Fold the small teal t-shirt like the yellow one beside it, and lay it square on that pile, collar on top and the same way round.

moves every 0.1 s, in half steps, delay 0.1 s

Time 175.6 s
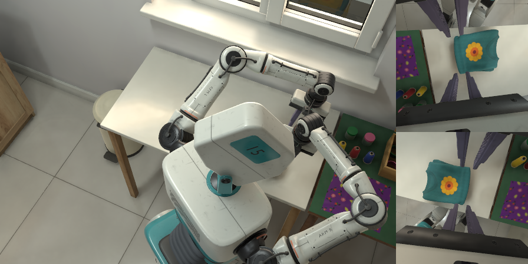C558 R575841437487598513592517464024e613772359 L588841467482598500409483538024e528765485

R492482464499496499533 L490482477499496496540
R491478457499496496500 L490478474499494496540
R488476454497494494520e496476469 L487476471497494497540
R489474451497494494500e495476467 L486474469499494496522
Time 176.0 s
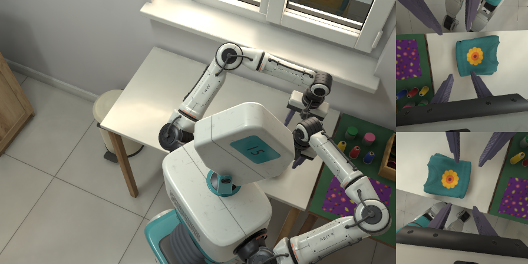C558 R574837429489599512593514466066e614769354 L586837463484599499407486535064e525761485

R489474451497494497519e496480466 L486474469499494496540
R487474450497494497500 L486474469497494494500
R489476451497494494515 L487476471496494496540
R490478456 L489478472497494497540
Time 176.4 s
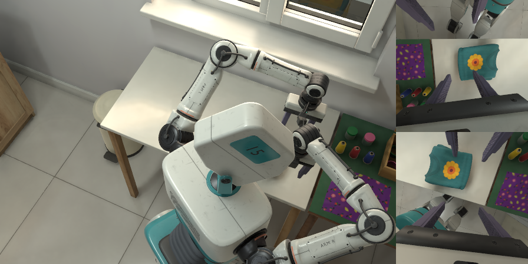C558 R571831419492599510595511471105e613764346 L583831456488599497405490531079e521757484

R491480463497496497508 L490480477499496499528e488482492
R493484468497496497500 L491484481499496499500
R494490476 L492490485499496499500
R498494489 L498494491
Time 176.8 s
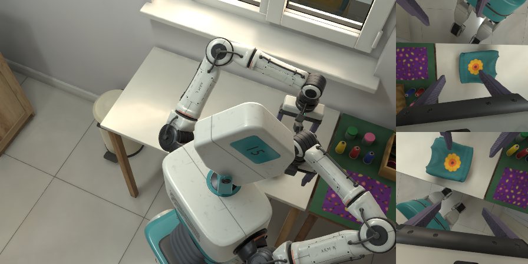C558 R569827410495599509596507474128e612761340 L580827451491599496404492527104e518754483

L500498497
hold
hold
hold
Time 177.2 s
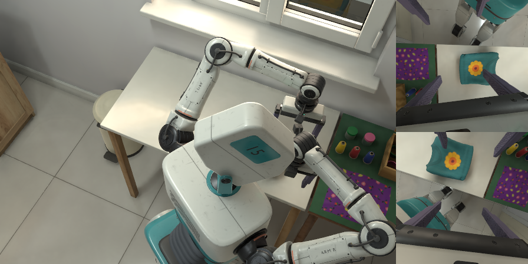C558 R569826409495599509596507474128e612761339 L580826450491599495404493526128e517754483

R500500500500498500500
hold
hold
hold
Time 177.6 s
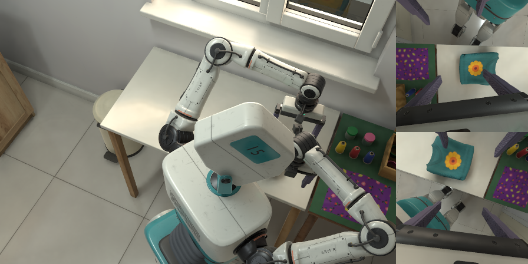C558 R569826409495599509596507474128e612761339 L580826450491599495404493526128e517754483

hold
hold
hold
hold
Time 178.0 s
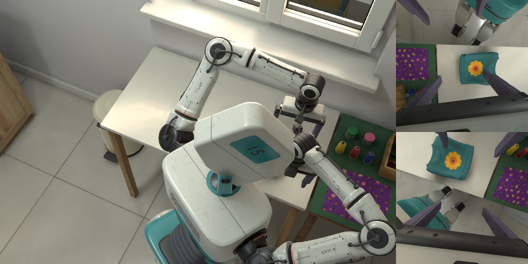C558 R569826409495599509596507474128e612761339 L580826450491599495404493526128e517754483

hold
hold
hold
hold
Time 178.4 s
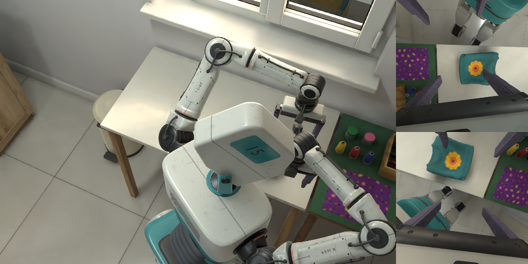C558 R569826409495599509596507474128e612761339 L580826450491599495404493526128e517754483

done
